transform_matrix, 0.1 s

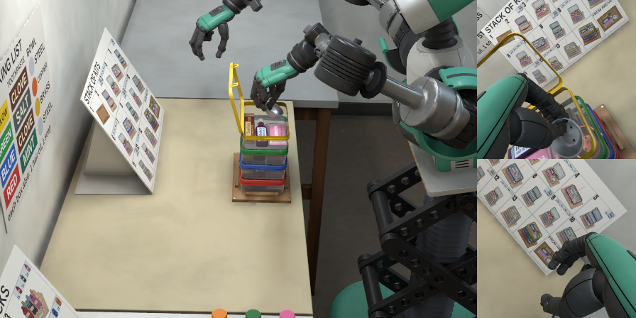R 594 -336 200, 8 3 -100, 94 34 8, 34, tips 15 22 124, 24 71 125, 7 71 125, -10 40 66, -21 39 60. L 444 -76 184, 8 -3 -100, -100 3 -8, 0, tips 14 -42 124, 24 -52 126, 6 -53 124, -10 -43 56, -22 -42 50. Base. Camera 525 1580 1075, -1 -84 -54, -100 0 1
right matrix: -0.339 0.938 0.079 0.594 0.941 0.338 0.026 -0.336 -0.002 0.083 -0.997 0.200; gripper: 0.034; thumb: 0.015 0.022 0.124; index: 0.024 0.071 0.125; middle: 0.007 0.071 0.125; ring: -0.010 0.040 0.066; little: -0.021 0.039 0.060
left matrix: -0.036 -0.996 0.078 0.444 -0.999 0.034 -0.028 -0.076 0.025 -0.079 -0.997 0.184; gripper: 0.000; thumb: 0.014 -0.042 0.124; index: 0.024 -0.052 0.126; middle: 0.006 -0.053 0.124; ring: -0.010 -0.043 0.056; little: -0.022 -0.042 0.050
base: 0.000 0.000 0.000

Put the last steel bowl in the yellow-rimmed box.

right matrix: -0.338 0.938 0.079 0.594 0.941 0.337 0.026 -0.336 -0.002 0.083 -0.997 0.200; index: 0.024 0.071 0.126; ring: -0.010 0.040 0.065
left matrix: -0.037 -0.996 0.078 0.443 -0.999 0.035 -0.028 -0.076 0.025 -0.079 -0.997 0.171; thumb: 0.017 -0.056 0.119; index: 0.022 -0.044 0.123; middle: 0.005 -0.048 0.122; little: -0.021 -0.041 0.051
